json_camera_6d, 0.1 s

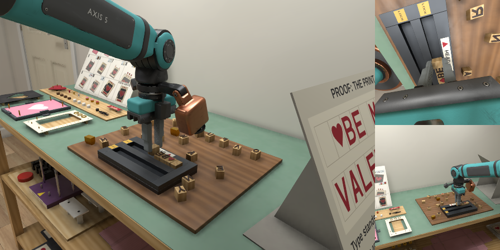R -83 47 666, -3 93 37, 66 -26 70, 23. Camera 351, 3 -93 -37
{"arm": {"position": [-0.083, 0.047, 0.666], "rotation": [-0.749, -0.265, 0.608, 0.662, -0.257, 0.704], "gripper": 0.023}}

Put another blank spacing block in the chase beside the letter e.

{"arm": {"position": [-0.082, 0.053, 0.667], "rotation": [-0.749, -0.265, 0.607, 0.662, -0.257, 0.704], "gripper": 0.000}}
